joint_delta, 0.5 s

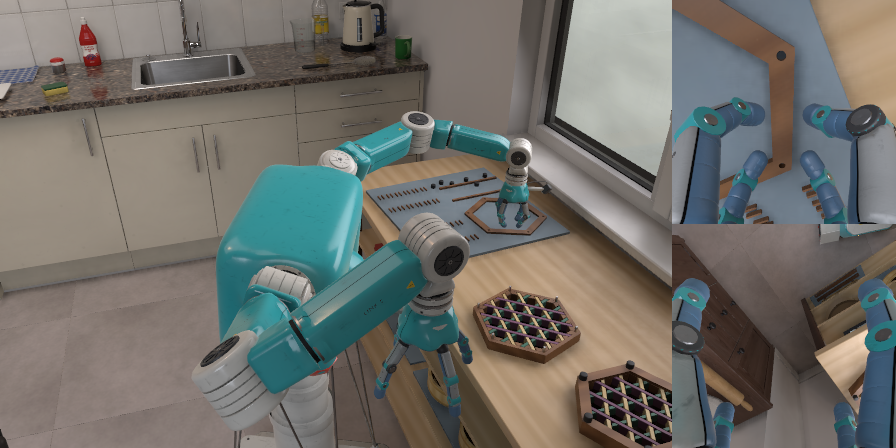R joints 169 108 -129 110 120 -115 -1, 303 -445 345, 0 0 -100, 83 56 0, 126, tips 0 -73 123, 72 0 123, 0 72 123, -72 0 123. L joints 76 74 -77 67 -81 80 -36, 539 509 54, 1 -1 -100, 71 -70 1, 42, tips 0 28 123, 28 0 123, 0 -28 123, -27 0 123. Torso joints 317. Base. Camera 293 -1094 974, -14 85 -51, 99 15 -3

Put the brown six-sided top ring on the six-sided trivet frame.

Rt500500500m500500500 L482484496484494483494499t500500500i500500500m500500500r500500500 B500500500
